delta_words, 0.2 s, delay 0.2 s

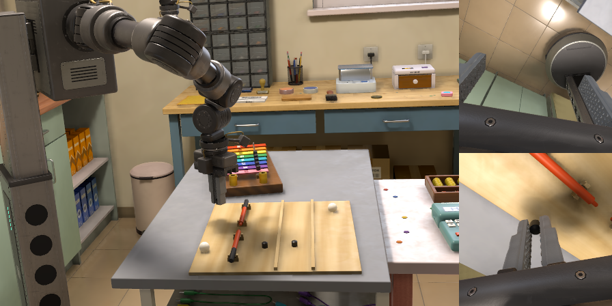R -63 543 1527, 0 100 0, 69 0 -72, 12. L -218 257 2341, 0 100 0, 13 0 -99, 110. Base. Camera 1413, -2 27 96, 100 7 0

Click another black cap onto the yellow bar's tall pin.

R right 22 up 13 away 99 tipaway 0 close 12 L right 0 B500500500
